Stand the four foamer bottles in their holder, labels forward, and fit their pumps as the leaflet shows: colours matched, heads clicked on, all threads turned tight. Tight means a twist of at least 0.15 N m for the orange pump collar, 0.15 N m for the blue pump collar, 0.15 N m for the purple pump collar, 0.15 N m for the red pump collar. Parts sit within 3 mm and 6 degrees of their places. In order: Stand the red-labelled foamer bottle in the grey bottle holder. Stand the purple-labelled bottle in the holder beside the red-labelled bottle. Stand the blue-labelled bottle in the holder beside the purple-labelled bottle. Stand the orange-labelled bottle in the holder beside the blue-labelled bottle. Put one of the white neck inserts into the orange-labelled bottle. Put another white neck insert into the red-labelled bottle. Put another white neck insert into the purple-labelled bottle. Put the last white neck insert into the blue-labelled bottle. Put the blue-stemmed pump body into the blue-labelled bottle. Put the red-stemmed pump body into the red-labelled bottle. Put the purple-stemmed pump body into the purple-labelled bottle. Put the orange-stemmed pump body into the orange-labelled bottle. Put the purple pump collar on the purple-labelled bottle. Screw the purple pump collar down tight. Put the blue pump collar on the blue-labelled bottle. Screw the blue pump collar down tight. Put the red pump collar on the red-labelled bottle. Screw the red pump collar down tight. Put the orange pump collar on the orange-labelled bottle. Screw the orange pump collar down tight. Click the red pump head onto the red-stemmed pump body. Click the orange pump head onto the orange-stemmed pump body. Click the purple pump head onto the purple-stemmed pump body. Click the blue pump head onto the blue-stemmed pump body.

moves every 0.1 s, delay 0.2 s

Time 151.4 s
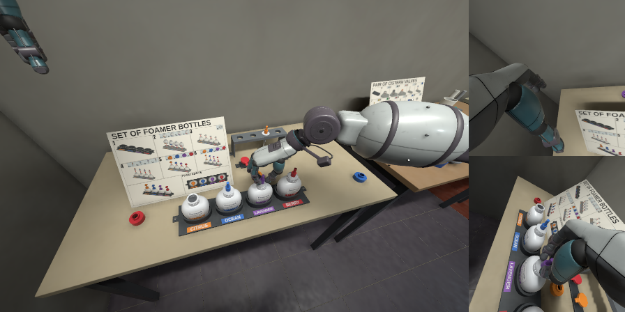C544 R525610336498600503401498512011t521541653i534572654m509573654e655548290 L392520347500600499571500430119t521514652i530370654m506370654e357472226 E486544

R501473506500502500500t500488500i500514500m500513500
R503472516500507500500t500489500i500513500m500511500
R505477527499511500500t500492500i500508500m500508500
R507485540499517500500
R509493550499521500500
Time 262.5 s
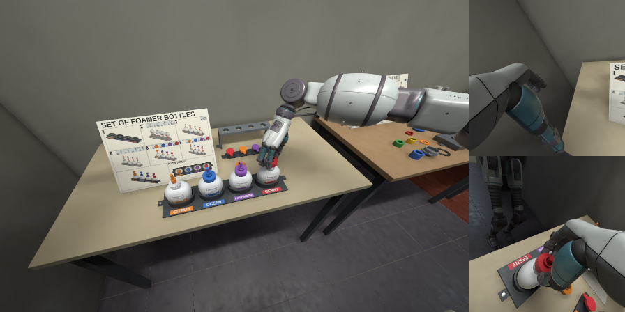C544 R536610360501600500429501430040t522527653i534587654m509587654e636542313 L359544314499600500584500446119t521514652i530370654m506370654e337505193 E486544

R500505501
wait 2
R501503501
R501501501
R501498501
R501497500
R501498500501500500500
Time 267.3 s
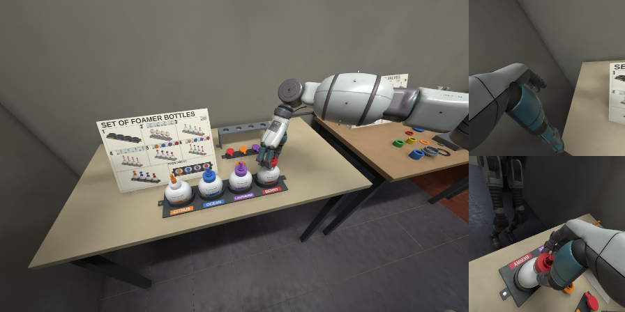C544 R536610360504600498429502430040t522527653i534587654m509587654e634542315 L359544314499600500584500446119t521514652i530370654m506370654e337505193 E486544

R500497499500500499500
R499499499500500498500
R499503499t500518496
R500506500
R501506500
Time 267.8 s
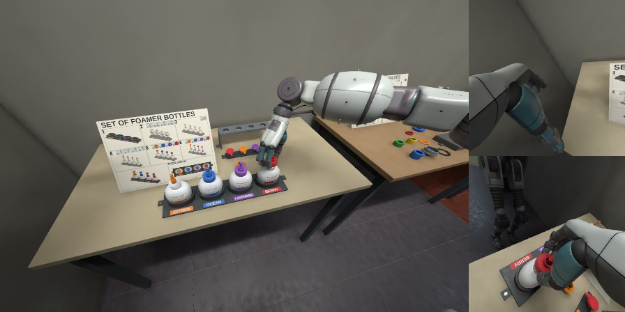C544 R536609360506600498429503430040t522527653i534588654m509587654e634542315 L359544314499600500584500446119t521514652i530370654m506370654e337505193 E486544

R501505500
hold
hold
hold
hold
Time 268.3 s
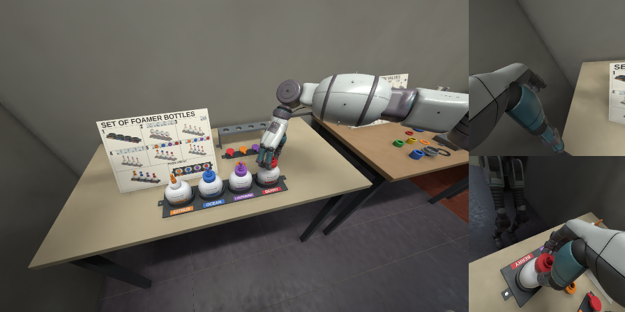C544 R536611360507600498429503430040t522527653i534588654m509587654e634542315 L359544314499600500584500446119t521514652i530370654m506370654e337505193 E486544

hold
R500501500500500502500
R500503500501501504500
R501505499502508505500
R502505498502518505500e521500480
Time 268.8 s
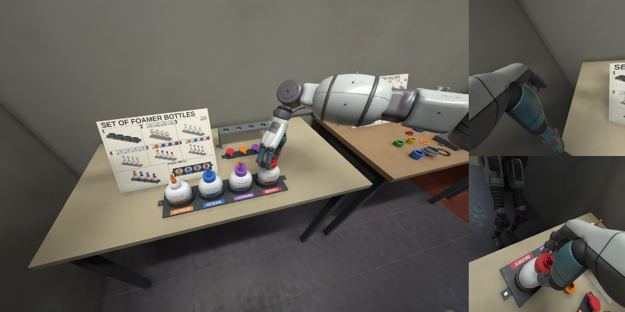C544 R536612360505600498429502430040t522527653i534588654m509587654e634543315 L359544314499600500584500446119t521514652i530370654m506370654e337505193 E486544

R502504498502532504500e529497471
R501502498502543502500
R501502498501547501500
R501502499500545501500
R500502500500542501500e522496471
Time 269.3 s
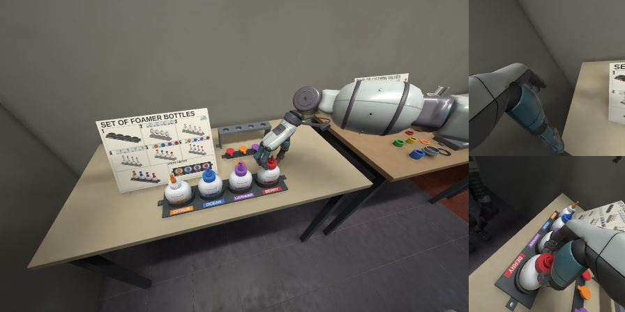C544 R536612360500600501404501471040t521527653i534588654m509587654e645542305 L359543314500600500584500446119t521514652i530370654m506370654e337505193 E486544

R500502499501538501500
R500502499501535501500
R500502499501534501500
R500502499501533501500t503518496i498492499
R499502499501533500500
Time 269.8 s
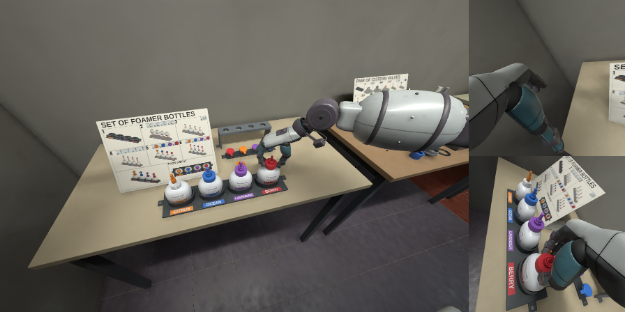C544 R536613359500600500407500538040t521528653i534588654m509588654e654541292 L359544314500600500584500446119t521514652i530370654m506370654e337505193 E486544

R500502499500533500500
R499502499500535500500
R499502500501537500500
R499502500501540499500e487502520
R499502500501544499500
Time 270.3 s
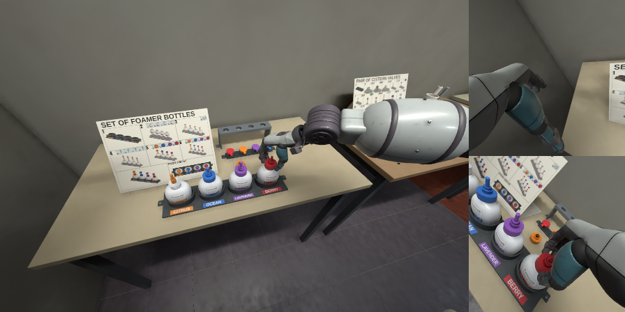C544 R536613359499600500444500583040t522528653i534588655m509588654e656542289 L359544314499600500584500446119t521514652i530370654m506370654e337505193 E486544

R498502500500548499500
R498502500500551499500e462505546
R498502500500553498500
R498502501500554498500e449505551
R498503501499554497500e447505548
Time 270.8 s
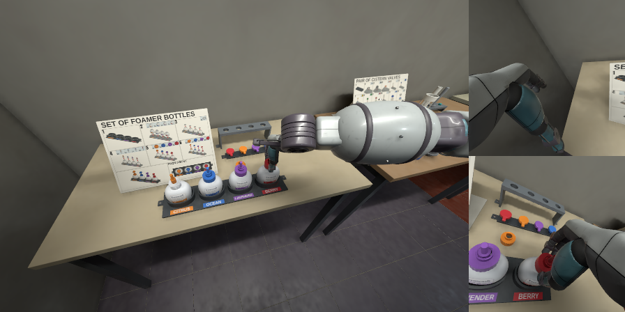C544 R536613359498600500521501598040t522528653i534588655m509588654e645544304 L359544314499600500584500446119t521514652i530370654m506370654e337505193 E486544

R498502501499552497500e447492543
R498502500499549497500e453478536
R499502501499538498500e464473525
R499502501499525498500t501513497i499493499m500494499e475478516
R499501501499512498500t501504500i500498500m500498500e486484509
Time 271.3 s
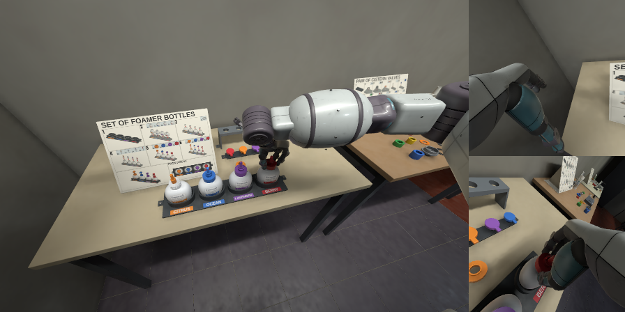C544 R536614359498600500589502545040t522528653i534588655m509588654e623542324 L359544314499600500584500446119t521514652i530370654m506370654e337505193 E486544

R500501500499505499500t500499500i500501500m500501500e491489505
R500500500
R500500501499499500500i500501500
R500499501500493500500t501499500i500501500m500501500
R501500501500485500500t501497500i500503500m500503500
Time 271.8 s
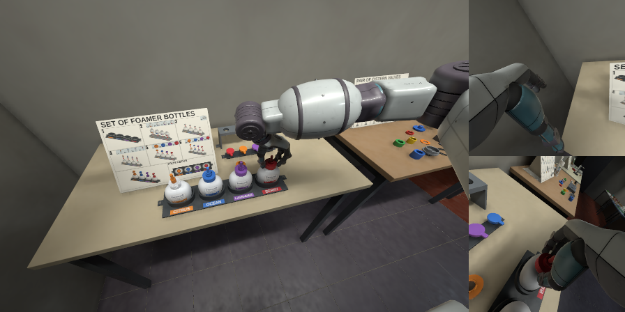C544 R535613358499600499595501530044t521526653i534590655m509589654e616534328 L359543314499600500584500446119t521514652i530370654m506370654e337505193 E486544

R501500500500471500500t500493500i500507500m500507500e517493488
R501500500500459500500t500491500i500509500m500510500
R501499499500450501500t500491500i500508500m500509500e539492470
R501500499500447501500t500495500m500505500
R501499499501446501500e552501455
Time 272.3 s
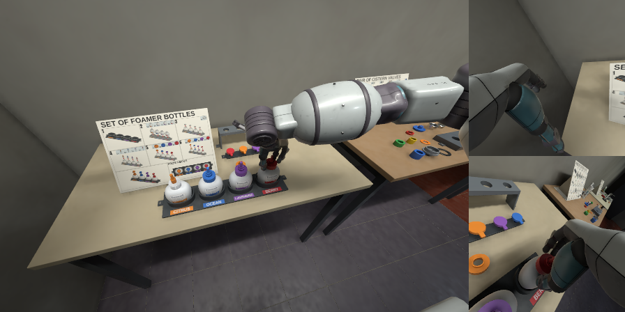C544 R536613359500600499572501569059t522519653i534598655m509598655e623532324 L359544314500600500584500446119t521514652i530370654m506370654e337505193 E486544

R501500499501446502500
R501499500500448502500e547507450
R501501500500450502500
R501499500501455503500e530504461
R501500500500460503500
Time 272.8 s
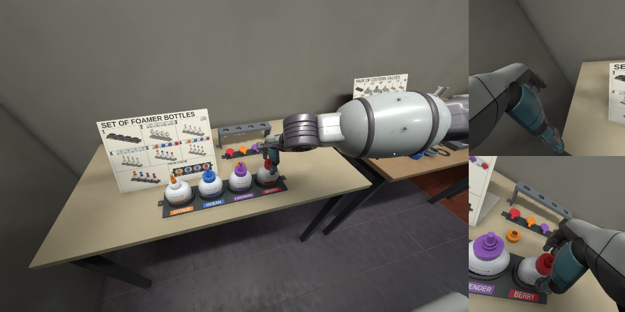C544 R536614359502600499488501599066t522515653i534601655m509601654e645533304 L359544314500600500584500446119t521514652i530370654m506370654e337506193 E486544

R501499500499463502500
R500500500499465502500
R500500501500467502500
R500500502500469502500
R500500501499469501500e497496505
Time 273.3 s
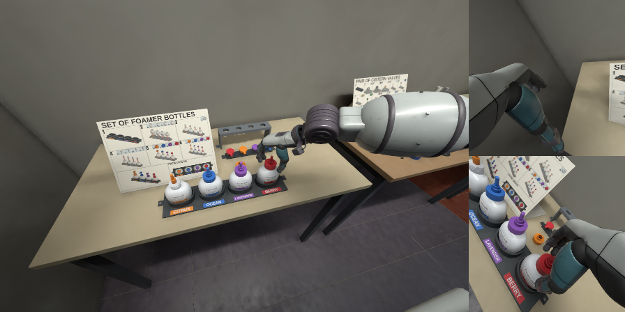C544 R536613359501600501428500569066t522515653i534601655m509601654e654534291 L359544314500600500584500446119t521514652i530370654m506370654e337505193 E486544

R500500501499469501500
R499499501499469501500e493509510
R499500500499469501500
R500501500499465500500
R500500501499461500500
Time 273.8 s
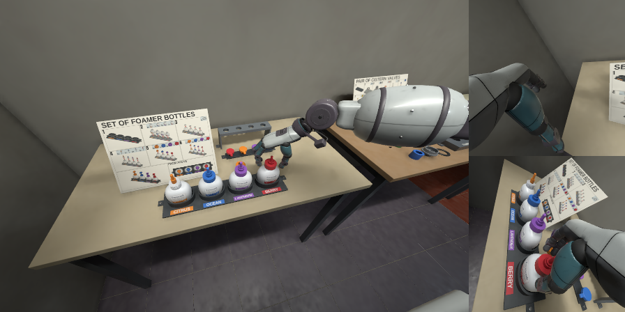C544 R536613360499600502403499522066t522515653i534601655m509601654e653534293 L359544314499600500584500446119t521514652i530370654m506370654e337505193 E486544

R499500500498457500500t500504500i500498500m500498500e476502531
R499500500498453500500t500502500i500499500m500499500
R499500500499454499500t500506500i500498500m500498500e466500537
R498499501499465499500t500502500i500498500m500498500
R499500500499478499500t500504500i500495500m500495500
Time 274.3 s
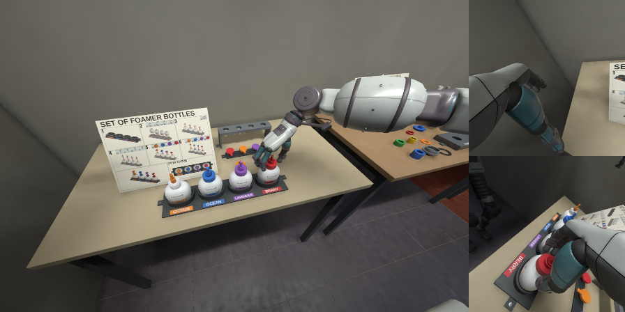C544 R536612359498600502412499452062t522517653i534600655m509600655e644536305 L359543314499600500584500446119t521514652i530370654m506370654e337505193 E486544

R500501499498489499500t500504500i500495500m500495500
Ri500494500m500495500
Rt499503500i500494500m500495500
Rt499503500i500494500m500495500
Rt500504500i500494500m500495500
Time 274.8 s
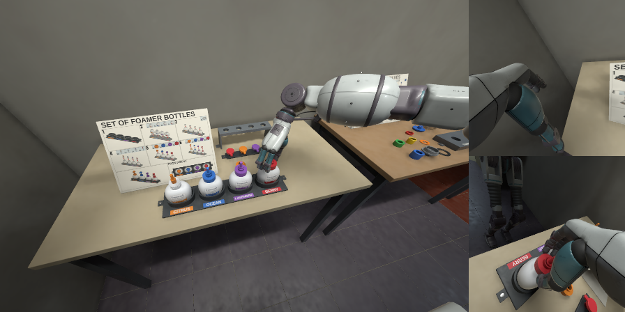C544 R535613359498600500429499429050t522523653i534593655m509594654e636538313 L359544314499600500584500446119t521514652i530370654m506370654e337505193 E486544

Rt500504500i500494500m500495500
Rt500499500i500499500m500495500
Rt500502500i500497500m500499500
Rt501510499i499495499m500497499
Rt501517497i499492498m500495498
Rt502519496i499491497m500493497
hold
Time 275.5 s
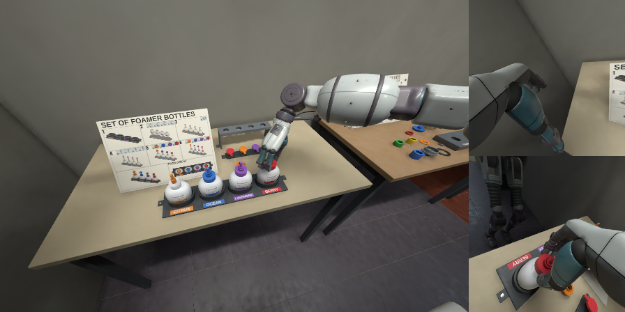C544 R535613359499600500429499429042t521525654i534587655m509587655e636537314 L359544314499600500584500446119t521514652i530370654m506370654e337505193 E486544

Rt502519496i499489498m500491498
Rm500491498
hold
hold
R500501500500503500500
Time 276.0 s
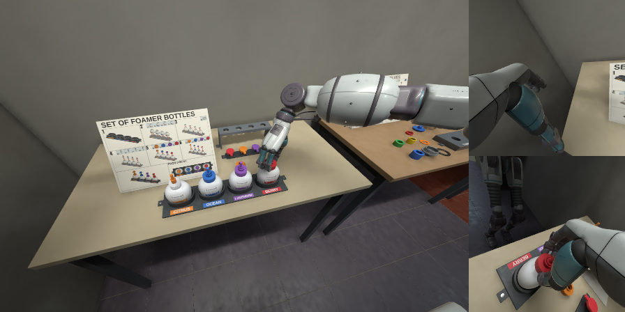C544 R535613359499600500429499429040t521527653i535587655m509587654e636537314 L359544314499600500584500446119t521514652i530370654m506370654e337505193 E486544

R500502500501508500500t502523495i498487497m499489497
R500502500501520500500t502524494i498486496m499489496e514498486
R500502500500532500500
R501503500500542500500t502525494
R501503499500547500500e531499465
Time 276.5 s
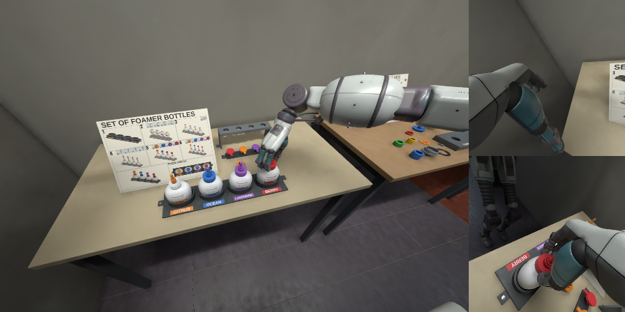C544 R535613359499600501421500439039t521527653i535586655m509586654e639537311 L359544314500600500584500446119t521514652i530370654m506370654e337505193 E486544

R501502500501545501500
R501502500501541501500
R501502500501537501500e518496476
R500502500501534501500
R500502500501533501500
